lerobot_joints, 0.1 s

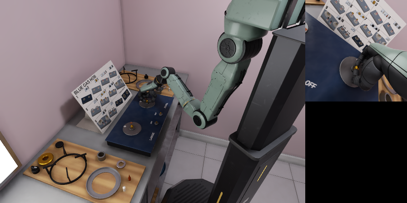R joints 1 5 108 23 -84 -36, 566 87 69, 0 1 -100, 78 63 0, 2, tips 21 40 129, 25 69 131, 8 53 91, -14 50 82. Torso joints 687. Base. Camera -322 630 865, 66 -44 -61, -54 -84 1
{"j1.pos": 1.0, "j2.pos": 5.2, "j3.pos": 107.6, "j4.pos": 23.2, "j5.pos": -83.6, "j6.pos": -36.2, "grip.pos": 2, "thumb_x.pos": 21.5, "thumb_y.pos": 39.9, "thumb_z.pos": 128.8, "index_x.pos": 24.6, "index_y.pos": 69.4, "index_z.pos": 130.7, "middle_x.pos": 7.9, "middle_y.pos": 53.2, "middle_z.pos": 90.9, "ring_x.pos": -13.5, "ring_y.pos": 49.5, "ring_z.pos": 82.2, "t1.pos": 687.4, "forward.pos": 0.0, "left.pos": 0.0, "turn_left.pos": 0.0}

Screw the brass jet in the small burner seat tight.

{"j1.pos": 1.0, "j2.pos": 5.2, "j3.pos": 107.6, "j4.pos": 23.2, "j5.pos": -83.5, "j6.pos": -36.1, "grip.pos": 7, "thumb_x.pos": 23.5, "thumb_y.pos": 35.9, "thumb_z.pos": 128.8, "index_x.pos": 23.6, "index_y.pos": 74.4, "index_z.pos": 130.7, "middle_x.pos": 7.8, "middle_y.pos": 53.2, "middle_z.pos": 90.9, "ring_x.pos": -13.5, "ring_y.pos": 49.5, "ring_z.pos": 82.4, "t1.pos": 687.4, "forward.pos": 0.0, "left.pos": 0.0, "turn_left.pos": 0.0}
